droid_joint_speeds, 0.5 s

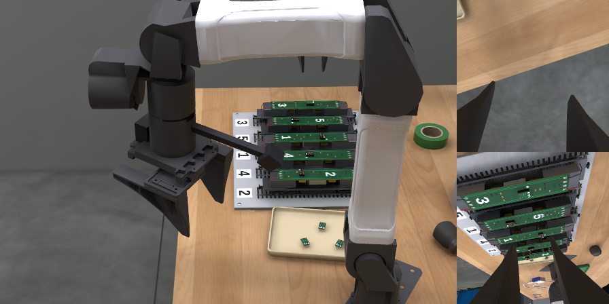R joints 30 27 70 88 59 -96, 362 -71 976, -32 41 -86, -82 -58 3, 35. L joints -28 0 94 84 88 -28, 263 426 1016, 5 -2 -100, -1 100 -2, 75. Camera -174 1019 1620, 46 -68 -57, -84 -55 -1

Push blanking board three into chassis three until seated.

done
